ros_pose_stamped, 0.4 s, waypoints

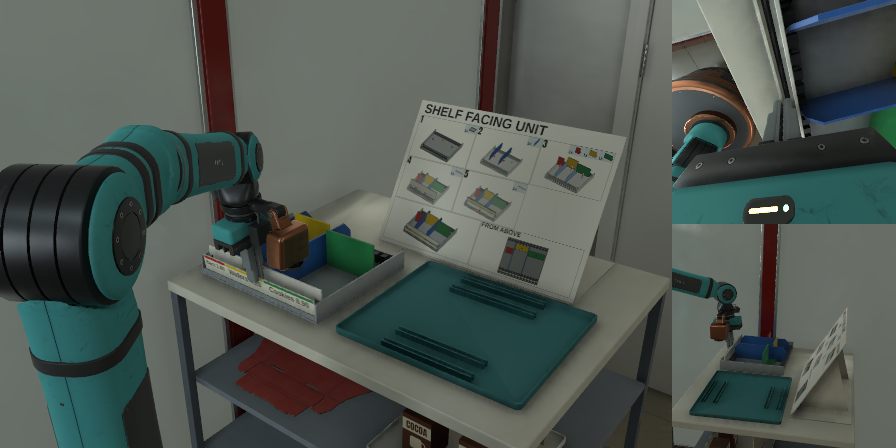R 474 314 50, 12 1 -99, 99 10 12, 2. Camera -188 -601 658, 62 66 -42, 72 -69 -2
pose: {position: {x: 0.4742, y: 0.3142, z: 0.0500}, orientation: {x: 0.669, y: 0.741, z: 0.043, w: 0.042}}
gripper: {position: 0.0018}

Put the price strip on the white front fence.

pose: {position: {x: 0.4745, y: 0.3143, z: 0.0434}, orientation: {x: 0.669, y: 0.741, z: 0.043, w: 0.042}}
gripper: {position: 0.0004}
